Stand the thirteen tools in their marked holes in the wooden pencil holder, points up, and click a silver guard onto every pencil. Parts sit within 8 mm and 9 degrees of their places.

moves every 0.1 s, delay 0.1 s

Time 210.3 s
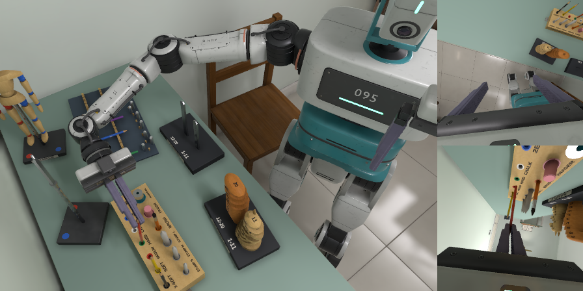C553 R457682326556531423580505560006e465647437 L584624322500600500414500551128e657574326

R506507486499502495500
R502505495
hold
hold
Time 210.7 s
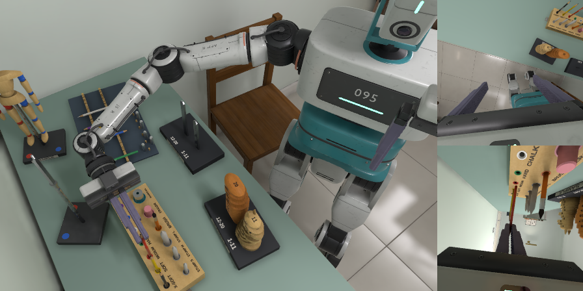C553 R459685320556526421582500558006e466651431 L584624322500600500414500551128e657574326

hold
R498502500
R497504501499499499500
R498507500
R500508500
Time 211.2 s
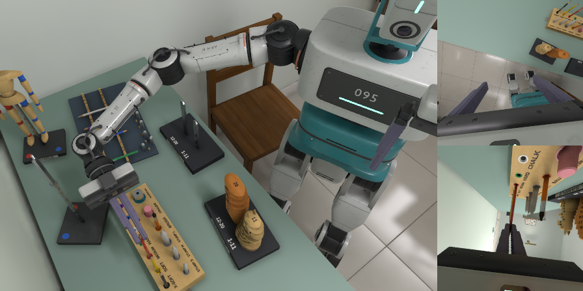C553 R458686320557525422581500559006e466651430 L584624322500600500414500551128e657574326

R500510500
R500512500
R500513500
R500513500
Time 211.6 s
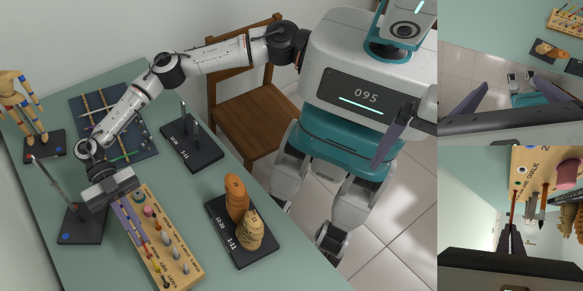C553 R458690320557525422581500559006e466653428 L584624322500600500414500551128e657574326

R500511500
R500508500500501500510
hold
R500501500
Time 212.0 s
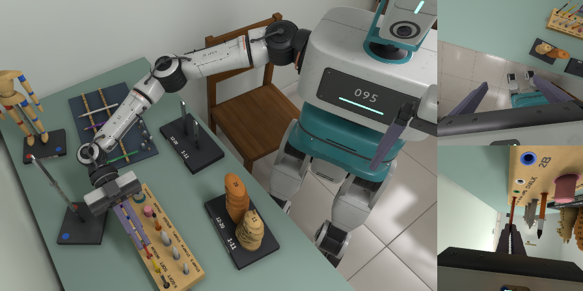C553 R458695320556525421581500558009e467656427 L584624322500600500414500551128e657574326

hold
hold
hold
R500499501
